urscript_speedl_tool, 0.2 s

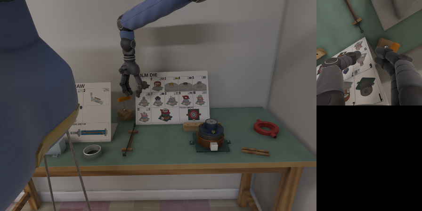R -155 408 1103, 1 100 -1, -82 1 57, 38, tips 0 -34 176, 15 26 178, -15 26 178. Base. Camera 1410, -2 41 91, 100 4 0

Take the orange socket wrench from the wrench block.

speedl(in_tool([0.017, 0.196, -0.019, -0.01, 0.00, 0.54]), a=5)
rq_move(202)
set_thumb([0.000, 0.011, 0.000])
set_index([0.000, 0.000, 0.000])
set_middle([0.000, 0.005, -0.001])
set_base([0.000, 0.000, 0.00])
